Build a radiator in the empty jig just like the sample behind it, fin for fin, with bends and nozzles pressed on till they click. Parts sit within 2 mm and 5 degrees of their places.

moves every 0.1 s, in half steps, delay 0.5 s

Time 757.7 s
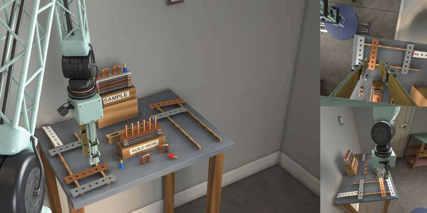C532 R437727537500600500449500586045e436527521

hold
hold
R500510500
R498520500
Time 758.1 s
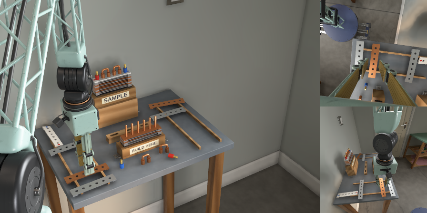C532 R436732536500600500449500586045e436530523

R498524500
R500518500
R500512500
R500508500
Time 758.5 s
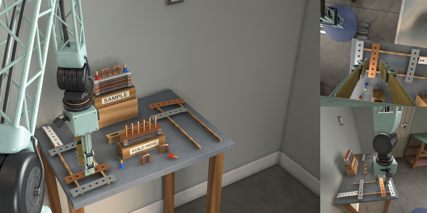C532 R436732536500600500449500586045e436531524

hold
hold
hold
R500500500500500500478
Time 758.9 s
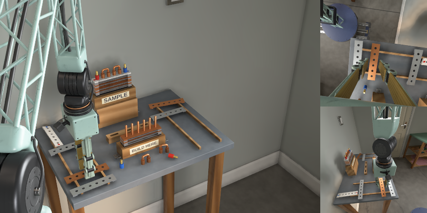C532 R436737536500600500449500586045e435535527

hold
hold
hold
hold
hold
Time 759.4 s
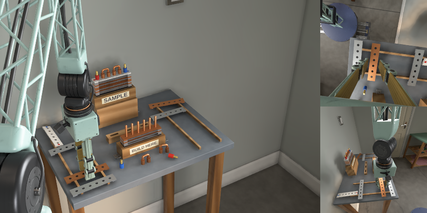C532 R436738536500600500449500586045e435535527

R500490500
R500474500
R512450505
R533426517
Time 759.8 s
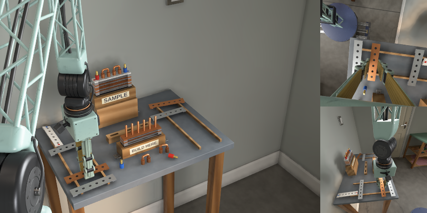C532 R436738536500600500449500586031e435535527

R552416529
R565422540
R571432549
R577436553
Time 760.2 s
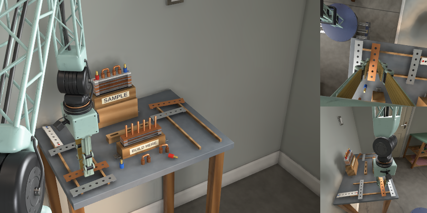C532 R436732536500600501449499586031e436530523

R578442557
R577446562
R574452567
R573458573
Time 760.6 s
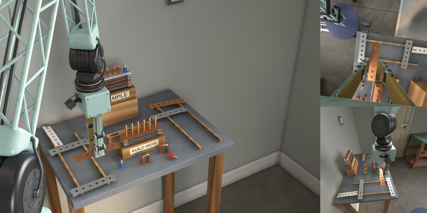C532 R449715544499600500449500586031e446517512

R572472575
R568492576
R552514562
R527532537
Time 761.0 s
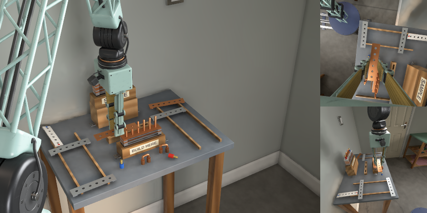C532 R466703557499600499449500586031e455513506

R510534514
R503524503
R500512500
hold
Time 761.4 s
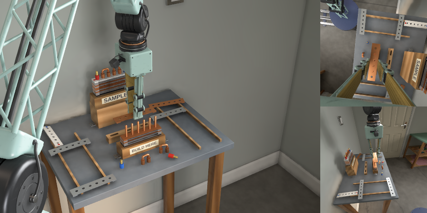C532 R480700573499600498449501586031e463519509

hold
hold
R500510500
R502520501498500500500
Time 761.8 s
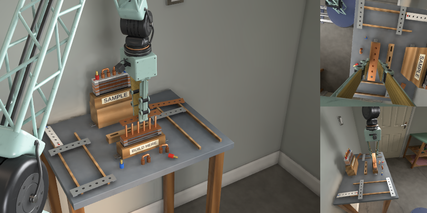C532 R481706575500600500449500586031e464522512

R503528503
R500530502
R498540500
R498548499
R500542498
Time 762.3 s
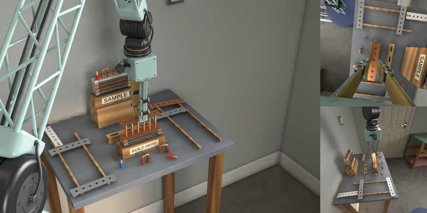C532 R481707575500600500449500586031e464524514

R500526498
R500512498
hold
hold
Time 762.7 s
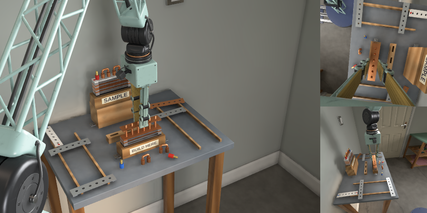C532 R481715575500600499449501586031e465530518

hold
R500500500500500500513
hold
hold
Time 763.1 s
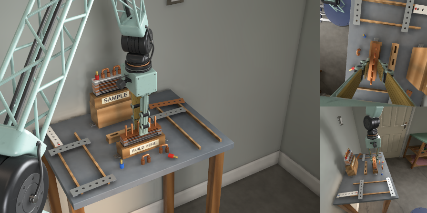C532 R481720575500600499449501586031e466533520

hold
hold
hold
R500492500
R500476500
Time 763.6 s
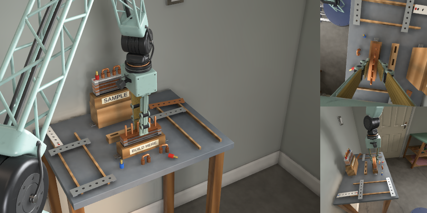C532 R481720575500600499449501586044e466533520

R494452499
R482428500
R459426500
R430444500
R406476502
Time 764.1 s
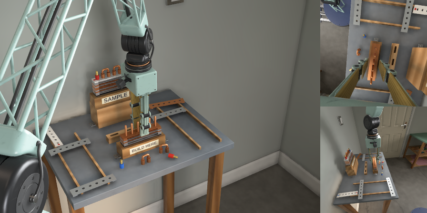C532 R481718575500600499449500586044e465531519

R395504501
R397524498
R399536500
R401540499
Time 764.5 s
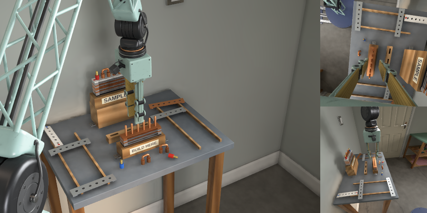C532 R473704575500600500449500586044e458520512

R401546499
R405550498
R407554500
R411556499503500503500
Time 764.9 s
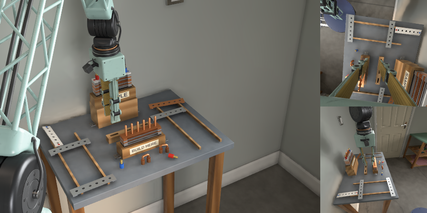C532 R450707575501600499449501586044e443521516

R418560499
R436556497
R461546499
R484532500
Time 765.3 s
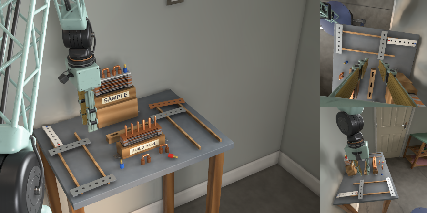C532 R430718575501600499449502586044e429528522

R496518501
R500508498
hold
R500502500
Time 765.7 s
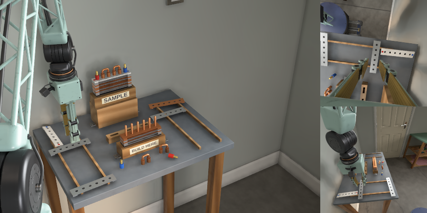C532 R416730574501600500450501586044e419537528

hold
hold
R500508500
R500518500
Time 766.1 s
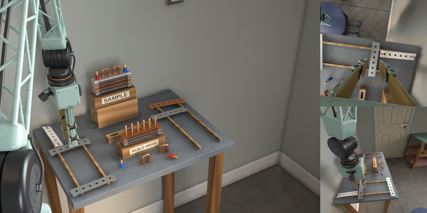C532 R415732574500600500449500586044e419539529

R500524500
R500520500
R500512500
R500506500
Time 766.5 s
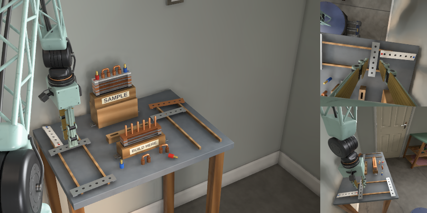C532 R415733574500600500449500586044e419539529

R500504500
R500502500500500500478
hold
hold
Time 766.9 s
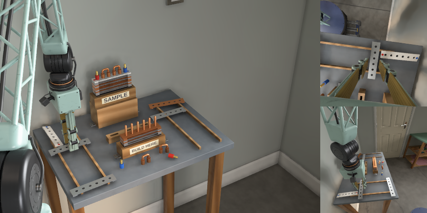C532 R415737574500600500449500586044e419543531

hold
R500498500
R500484500
R504468501
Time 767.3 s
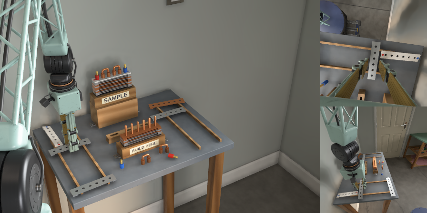C532 R415738574500600500449500586033e419543532

R527448500
R549436500
R570436502
R581442501
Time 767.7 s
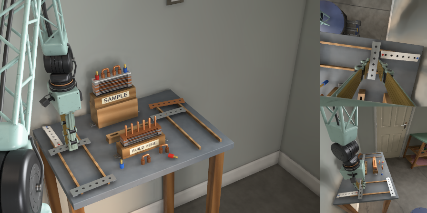C532 R415736574500600500449500586031e419542531

R587448502
R589448501
R591452503
R591456503
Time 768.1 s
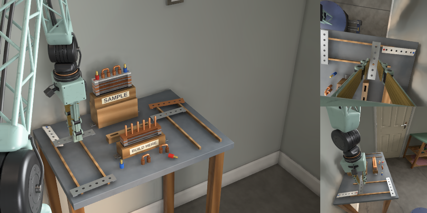C532 R424724574500600501449499586031e426532525

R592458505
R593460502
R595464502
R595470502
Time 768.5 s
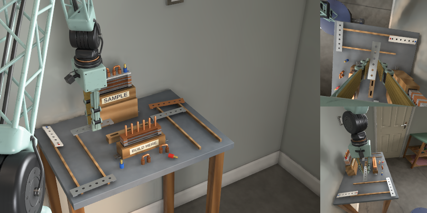C532 R444713575499600501449499586031e440524518

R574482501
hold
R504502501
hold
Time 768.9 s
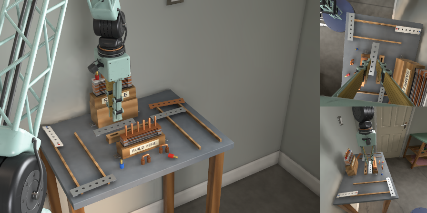C532 R464704575499600501449499586022e453520513

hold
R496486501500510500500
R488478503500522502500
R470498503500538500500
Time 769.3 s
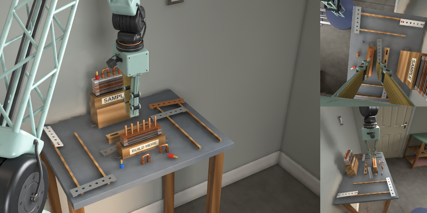C532 R474701575499600500449499586022e459519511

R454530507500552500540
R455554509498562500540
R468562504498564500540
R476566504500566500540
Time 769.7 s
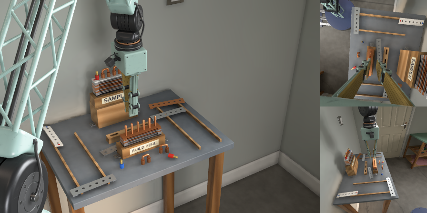C532 R473699576499600500457499590022e458518510

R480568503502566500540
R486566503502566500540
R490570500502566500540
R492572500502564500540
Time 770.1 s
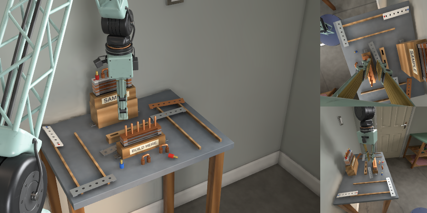C532 R464709577499600499499501600037e453524516

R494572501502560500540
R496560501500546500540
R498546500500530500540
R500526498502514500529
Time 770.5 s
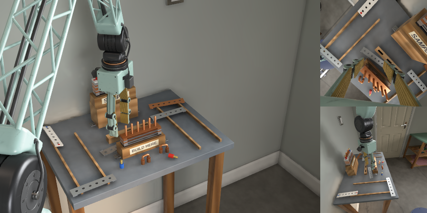C532 R461724577500600499548501588094e452534524

R500514498
R500504500
hold
hold
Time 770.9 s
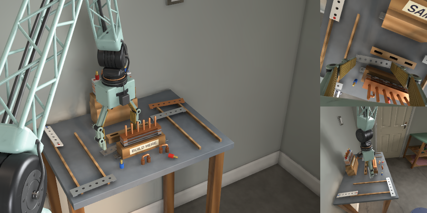C532 R460737578500600499576501565152e452544531

hold
R500510500
R500518500
R500522500
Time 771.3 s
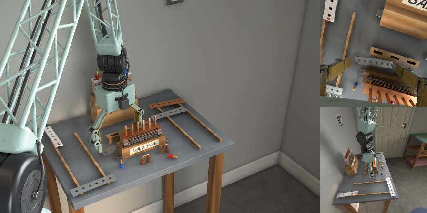C532 R460739578500600500577500564166e452546532

R500518498
R500514500
R500508500502502500480
hold
R500500500500500500500
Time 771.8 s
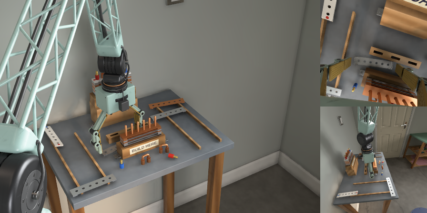C532 R460741578500600500577500564166e453548533

hold
hold
hold
R500498500
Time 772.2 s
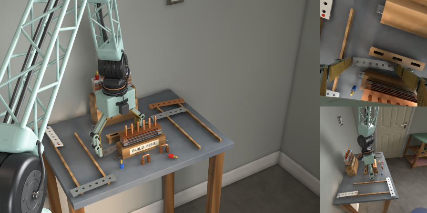C532 R460744577500600500577500563166e453550534

R500486500
R500466502
R505438505
R513416511
R528408522
